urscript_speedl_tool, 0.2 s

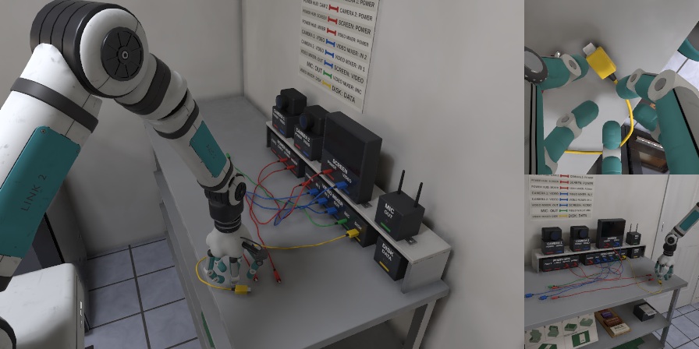R -74 693 651, 1 100 0, -100 1 7, 51, tips 0 -44 147, 19 -6 146, 17 23 146, -17 23 146, -19 -6 147. Base. Camera 755, 0 53 85, 100 0 0

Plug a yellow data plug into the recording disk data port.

speedl(in_tool([0.005, 0.002, 0.040, 0.00, 0.00, 0.00]), a=5)
rq_move(173)
set_thumb([0.000, 0.000, 0.000])
set_index([0.000, 0.000, 0.000])
set_middle([0.000, 0.000, 0.000])
set_ring([0.000, 0.000, 0.000])
set_little([0.000, 0.000, 0.000])
set_base([0.000, 0.000, 0.00])
